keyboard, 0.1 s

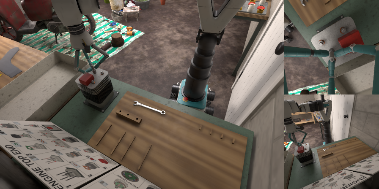R -257 487 539, 0 100 0, -100 0 -2, 13, tips 0 -13 167, 11 7 167, -11 6 167. Base. Camera 662, -6 78 62, 100 7 0

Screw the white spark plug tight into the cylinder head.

> x1
